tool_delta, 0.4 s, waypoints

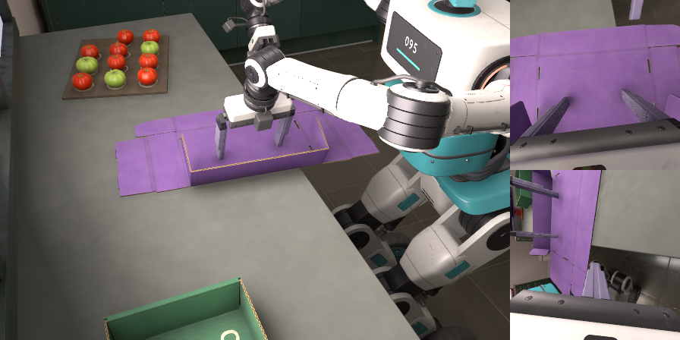R 44 666 1124, 18 71 -68, -19 70 68, 0. L -12 655 881, -12 94 33, 94 0 35, 128. Base. Camera 673, 0 63 77, 100 0 0

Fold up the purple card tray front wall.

R501492524500499500500 L493501514500499500500 B500500500
